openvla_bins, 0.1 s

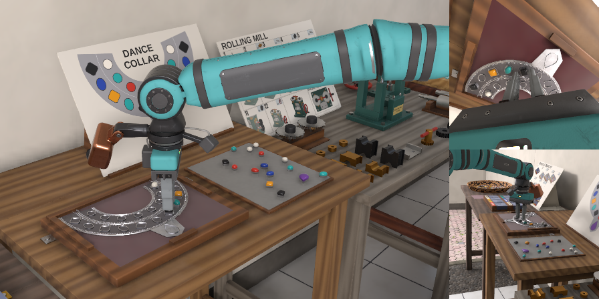R -110 99 1140, -1 90 43, -1 43 -90, 20. Camera 1450, 1 -90 -43

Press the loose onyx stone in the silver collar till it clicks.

128 128 128 128 128 127 0
